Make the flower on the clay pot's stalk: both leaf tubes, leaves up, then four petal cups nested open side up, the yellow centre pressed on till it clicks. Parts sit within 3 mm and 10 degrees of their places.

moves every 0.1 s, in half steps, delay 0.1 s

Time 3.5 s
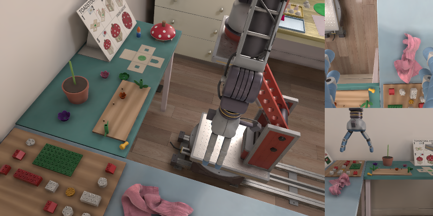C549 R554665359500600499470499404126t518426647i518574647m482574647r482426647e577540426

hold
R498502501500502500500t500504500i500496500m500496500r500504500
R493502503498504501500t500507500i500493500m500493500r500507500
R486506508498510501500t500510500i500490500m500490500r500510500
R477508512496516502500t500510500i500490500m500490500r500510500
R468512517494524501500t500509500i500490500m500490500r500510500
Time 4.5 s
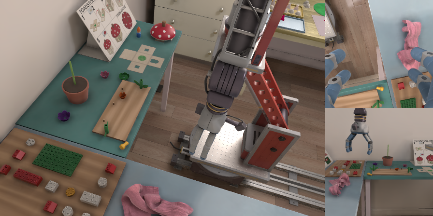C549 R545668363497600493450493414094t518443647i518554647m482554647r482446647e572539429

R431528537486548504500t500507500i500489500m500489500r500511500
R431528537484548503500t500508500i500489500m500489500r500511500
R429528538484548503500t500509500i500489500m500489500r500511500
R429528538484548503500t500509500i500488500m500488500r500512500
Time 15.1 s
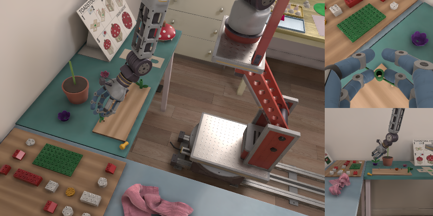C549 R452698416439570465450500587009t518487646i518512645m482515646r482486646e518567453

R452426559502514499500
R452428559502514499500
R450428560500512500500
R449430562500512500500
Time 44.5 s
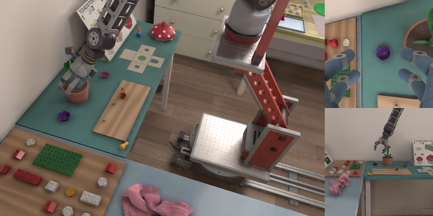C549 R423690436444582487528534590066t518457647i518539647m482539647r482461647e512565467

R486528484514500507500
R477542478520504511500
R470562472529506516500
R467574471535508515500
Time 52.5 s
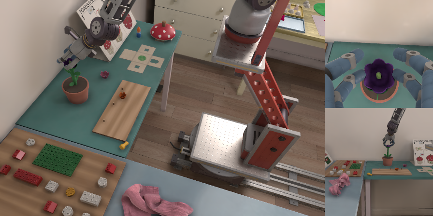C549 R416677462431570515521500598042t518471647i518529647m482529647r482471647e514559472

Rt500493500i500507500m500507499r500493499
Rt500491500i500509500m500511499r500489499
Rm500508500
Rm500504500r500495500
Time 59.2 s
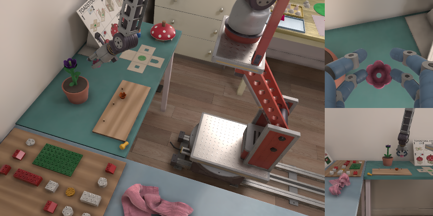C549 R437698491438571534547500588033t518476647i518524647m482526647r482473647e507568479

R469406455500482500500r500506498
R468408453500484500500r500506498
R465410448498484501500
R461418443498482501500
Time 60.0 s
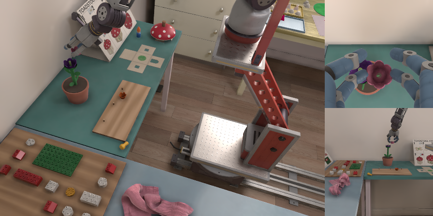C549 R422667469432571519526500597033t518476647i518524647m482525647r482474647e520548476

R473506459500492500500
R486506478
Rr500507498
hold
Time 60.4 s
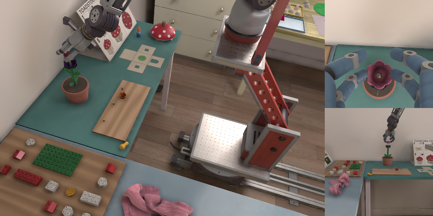C549 R417667462431571516522500598033t518476647i518524647m482526646r482475647e518552473

Rm500493499
hold
R498502501
R498506501
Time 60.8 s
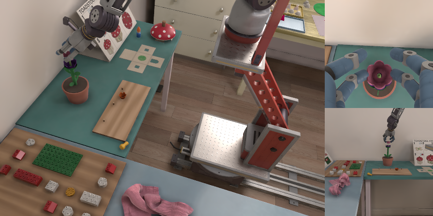C549 R417667462431571516522500598033t518476647i518524647m482526647r482475647e518552472

R497510499
R497512499
R497514499m500492498
R498516501
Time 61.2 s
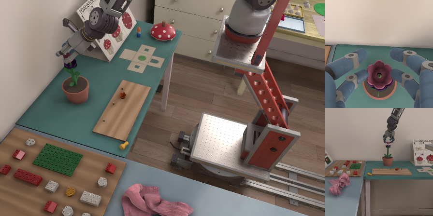C549 R417669461431571516522500598033t518476647i518524647m482526647r482475647e517553472

R500516500
R500516500
R500518500m500492498
R500518500
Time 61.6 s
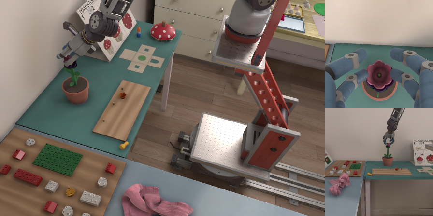C549 R417673462431571516522500598033t518476647i518524647m482526647r482475647e516555472

R500514500
R500508500r500507498
hold
Rm500491498
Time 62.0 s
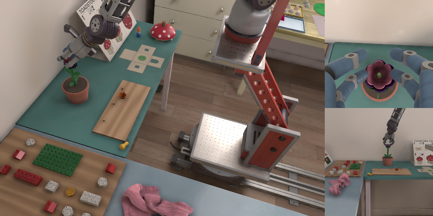C549 R417675462431571516522500598033t518476647i518524647m482525647r482475647e515557471

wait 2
Rt500496500i500504500m500495498r500504499
Rt500493500i500507500m500500498r500500499
Rt500491500i500509500m500504499r500496499
Rm500505499r500495499
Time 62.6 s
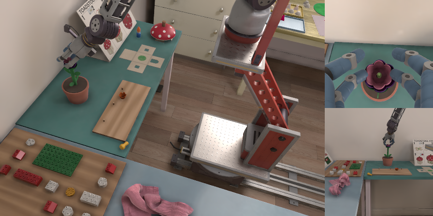C549 R417675462431571516522500598042t518471647i518529647m482526646r482474646e515557471

Rm500506500r500494500
Rm500506501r500495501
Rr500496501
hold
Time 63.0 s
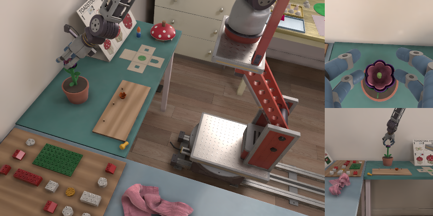C549 R417675462431571515522500598052t518466647i518534647m482532646r482468646e515557471

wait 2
R508494499500498500500
R521490497
R543488498500494500500
R564496500500492500500t500502500i500498500m500499500r500502500
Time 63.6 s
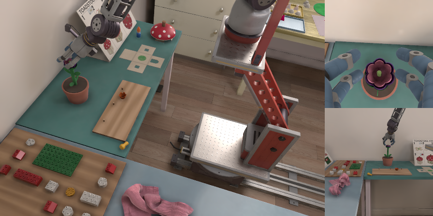C549 R418674461431571515521500598052t518466647i518534647m482534646r482466647e516556472

R584508502500490500500i500497500m500497500r500503500
R596524499500490500500t500504499i500494499m500494499r500506499
R599538501500490500500t500502500i500498500m500498500r500502500
R596546503500490500500t500504499i500495499m500496499r500505499
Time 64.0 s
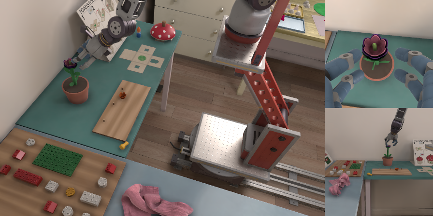C549 R434676461430570510515500599047t518468647i518531646m482531646r482469646e521549471

R590558506499490498500t500500501i500501501m500501501r500499501
R585564504499488498500t500499500
R580570503500488500500
R576574503500488500500m500501500r500499500
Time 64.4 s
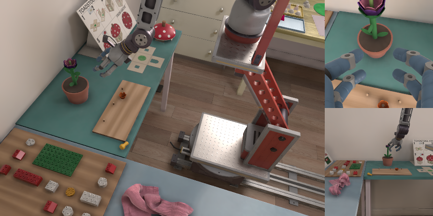C549 R452686462429571505507500600044t518470647i518530647m482530647r482470647e520552468

R570580504500488500500
R563582503500490500500
R551580501500490500500
R538570502500492500500
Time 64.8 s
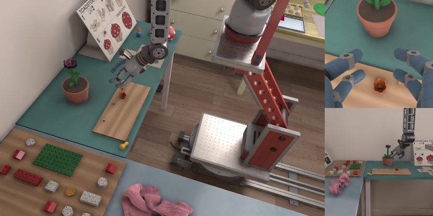C549 R466702462429570499499500600046t518469646i518530647m482531647r482469647e515564464

R521552502500494500500
R509534500500496500500
R502516499
hold
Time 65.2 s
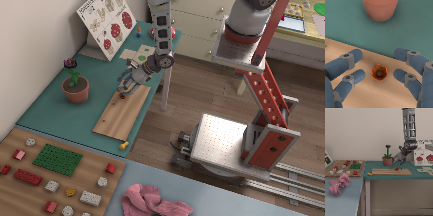C549 R471713462429570496494500600046t518469646i518530647m482531647r482469647e510575462

hold
R500500500
hold
R498506501
R496514500
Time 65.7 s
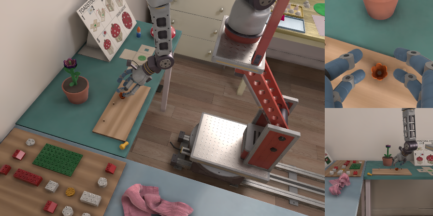C549 R471714462429570496494500600046t518469646i518530647m482531647r482469647e510576462

R493524499
R491530500
R491532500
R491528500
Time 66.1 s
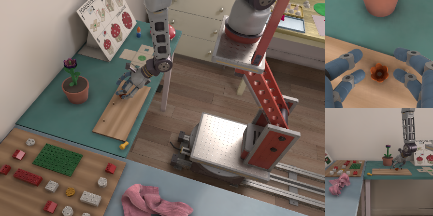C549 R470719462429571496494500600046t518469646i518530647m482531647r482469647e509580462

R494522501t500503500i500498500m500497500r500502500
R494516501i500494499m500495499r500505499
R496510500t500501500i500498500m500499500r500502500
R500506500t500501500i500498499m500498500r500502500
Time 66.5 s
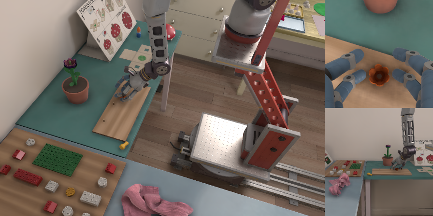C549 R468723462429570496494500600040t518471646i518527647m482528646r482472646e507585462

Ri500502500m500501500r500499500
hold
Rt500503500i500496500m500497500r500503500
Rt500504500m500496500r500505500
Rt500504500m500496500
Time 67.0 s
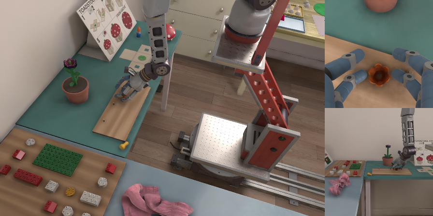C549 R469723462429570496494500600039t518472646i518528647m482528646r482472646e507585462

Rt500504500i500496500m500496500r500505500
Rt500504500i500497500m500496500r500504500
Rt500502499i500496499r500504499
Rm500497499
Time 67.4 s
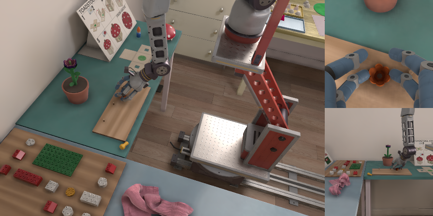C549 R469723462429570496494500600029t518477646i518522646m482524646r482477647e507585462

Rt500502500i500496499m500495499r500505499
Rt500502500
hold
hold
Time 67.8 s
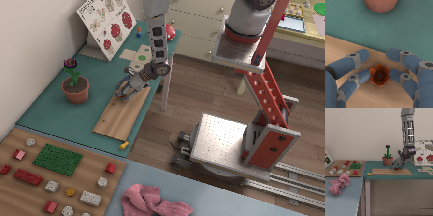C549 R468723462429570496494500600023t518480646i518518645m482523646r482478647e507585462

hold
R500494500
R500482500
R500472500
R500470500
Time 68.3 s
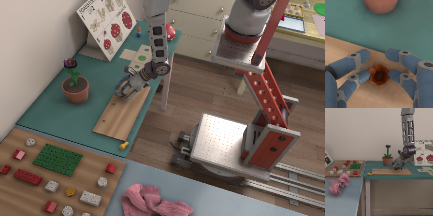C549 R468722462429570496494500600021t518480646i518517645m482523646r482478647e507584462

R497476499
R500488500
hold
hold
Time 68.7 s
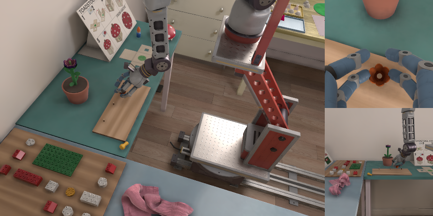C549 R468717462429571496494500600021t518480646i518517645m482523646r482478647e509579463

hold
R497490499
R493476499500502500500
R482454499500506500500
R471438500500508500500
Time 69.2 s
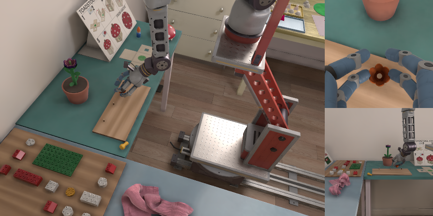C549 R468715462429570496495500600021t518480646i518517645m482523646r482478647e509577463

R458420499500510500500
R449412499500510500500
R440408498500510500500
R436410498500510500500
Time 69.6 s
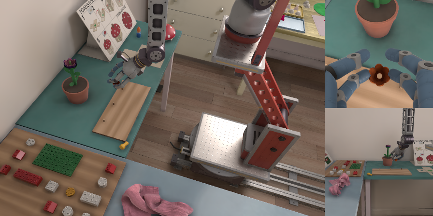C549 R461701462429570500501500600021t518480646i518517645m482523646r482478647e514563465

R431414498500512500500
R427418498500512500500
R422424498500512500500
R416428498500512500500
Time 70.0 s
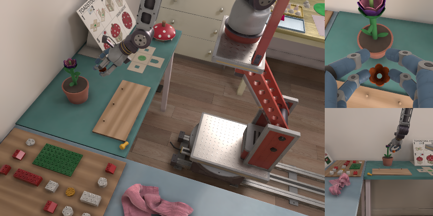C549 R447683462429571506509500600021t518480646i518517645m482523646r482478647e520550470

R411436496500510500500
R407446498500510500500
R411462498500510500500
R420478498500508500500
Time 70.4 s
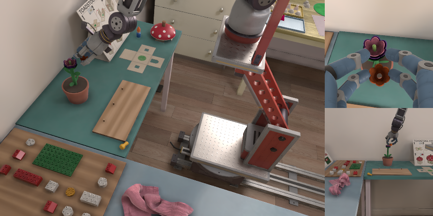C549 R430670462430571511516500599021t518480646i518517645m482523646r482478647e522547472

R443494499500506500500
R462504499
hold
R494502501
